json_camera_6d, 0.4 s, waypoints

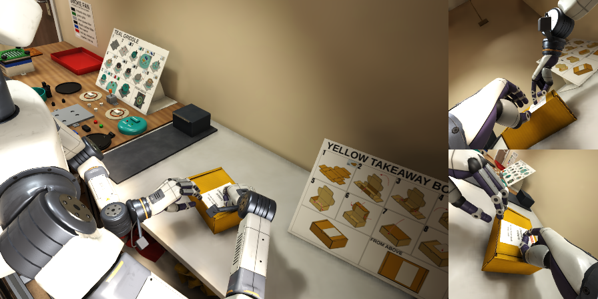R 24 180 981, -11 63 77, -16 -78 61, 0, tips 33 78 94, 27 110 121, 5 40 64, -10 38 59, -22 38 55. L -86 147 959, 68 19 71, -53 80 29, 14, tips 15 -32 124, 21 -62 125, 4 -61 125, -13 -62 122, -28 -64 110. Base. Camera 1575, 6 -81 -59
{"right": {"position": [0.024, 0.180, 0.981], "rotation": [-0.981, 0.054, -0.184, -0.157, -0.778, 0.608], "gripper": 0.000, "thumb": [0.033, 0.078, 0.094], "index": [0.027, 0.110, 0.121], "middle": [0.005, 0.040, 0.064], "ring": [-0.010, 0.038, 0.059], "little": [-0.022, 0.038, 0.055]}, "left": {"position": [-0.086, 0.147, 0.959], "rotation": [0.507, 0.570, -0.646, -0.528, 0.798, 0.289], "gripper": 0.014, "thumb": [0.015, -0.032, 0.124], "index": [0.021, -0.062, 0.125], "middle": [0.004, -0.061, 0.125], "ring": [-0.013, -0.062, 0.122], "little": [-0.028, -0.064, 0.110]}, "base": [0.000, 0.000, 0.000]}

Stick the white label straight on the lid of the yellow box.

{"right": {"position": [-0.014, 0.199, 0.955], "rotation": [-0.983, 0.049, -0.176, -0.150, -0.767, 0.623], "gripper": 0.000, "thumb": [0.033, 0.078, 0.094], "index": [0.027, 0.105, 0.123], "middle": [0.005, 0.040, 0.064], "ring": [-0.010, 0.038, 0.059], "little": [-0.022, 0.037, 0.055]}, "left": {"position": [-0.136, 0.106, 0.973], "rotation": [0.507, 0.570, -0.646, -0.529, 0.798, 0.288], "gripper": 0.014, "thumb": [0.015, -0.032, 0.124], "index": [0.021, -0.061, 0.125], "middle": [0.004, -0.061, 0.125], "ring": [-0.013, -0.061, 0.122], "little": [-0.028, -0.064, 0.110]}, "base": [0.000, 0.000, 0.000]}
